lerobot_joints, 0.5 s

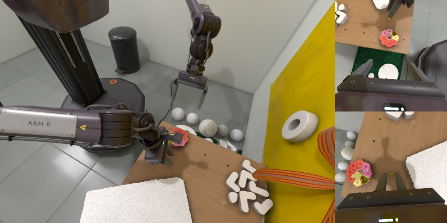R joints 31 42 -47 87 -49 -39 -103, 555 -198 449, 41 13 -90, 31 -95 0, 24. L joints 72 32 -94 83 -52 3 -128, 517 29 509, 4 -47 -88, -100 -8 0, 104. Torso joints 425. Camera 627 -394 969, -26 57 -78, 89 45 3
{"right_j1.pos": 30.5, "right_j2.pos": 41.7, "right_j3.pos": -47.3, "right_j4.pos": 87.4, "right_j5.pos": -49.0, "right_j6.pos": -38.7, "right_j7.pos": -102.8, "right_grip.pos": 22, "left_j1.pos": 71.6, "left_j2.pos": 32.1, "left_j3.pos": -93.5, "left_j4.pos": 83.1, "left_j5.pos": -52.1, "left_j6.pos": 2.9, "left_j7.pos": -127.9, "left_grip.pos": 95, "t1.pos": 425.1}

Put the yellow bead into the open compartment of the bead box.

{"right_j1.pos": 30.0, "right_j2.pos": 41.1, "right_j3.pos": -48.6, "right_j4.pos": 85.6, "right_j5.pos": -46.0, "right_j6.pos": -38.1, "right_j7.pos": -104.9, "right_grip.pos": 22, "left_j1.pos": 71.3, "left_j2.pos": 33.9, "left_j3.pos": -93.3, "left_j4.pos": 84.7, "left_j5.pos": -51.9, "left_j6.pos": 2.2, "left_j7.pos": -127.0, "left_grip.pos": 95, "t1.pos": 425.1}
